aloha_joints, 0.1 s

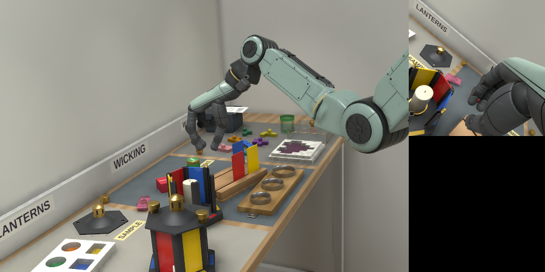R joints 0 34 81 23 -81 -31, 763 97 161, 5 5 -100, 83 56 7, 15, tips 20 39 148, 31 73 150, 8 73 150, -14 48 80. Torso joints 694. Base. Camera -261 787 562, 79 -53 -29, -57 -82 -8
[0.000, 0.588, 1.422, 0.394, -1.409, -0.535, 0.13, 0.020, 0.039, 0.148, 0.031, 0.073, 0.150, 0.008, 0.073, 0.150, -0.014, 0.048, 0.080, 0.694, 0.000, 0.000, 0.000]

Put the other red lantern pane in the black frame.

[0.039, 0.571, 1.449, 0.323, -1.382, -0.441, 0.13, 0.019, 0.039, 0.148, 0.031, 0.073, 0.150, 0.008, 0.074, 0.150, -0.014, 0.048, 0.080, 0.694, 0.000, 0.000, 0.000]
